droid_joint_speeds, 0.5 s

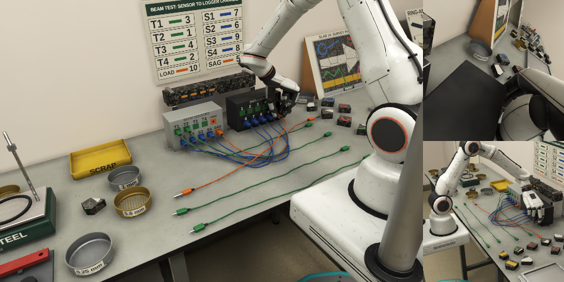R joints 0 29 102 -64 67 102, 631 -130 47, 4 0 -100, -1 -100 0, 13, tips 19 49 177, 33 83 178, 10 84 179, -14 61 79, -31 59 72. Torso joints 468. Base. Camera -234 552 539, 80 -34 -49, -44 -90 -9

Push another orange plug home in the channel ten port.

[-0.01, 0.01, 0.00, 0.03, 0.10, 0.09, 0.86, 0.000, -0.004, 0.000, 0.000, 0.000, 0.000, 0.000, 0.003, 0.000, 0.000, 0.000, 0.000, 0.000, 0.000, 0.000, 0.000, 0.001, 0.000, 0.001]
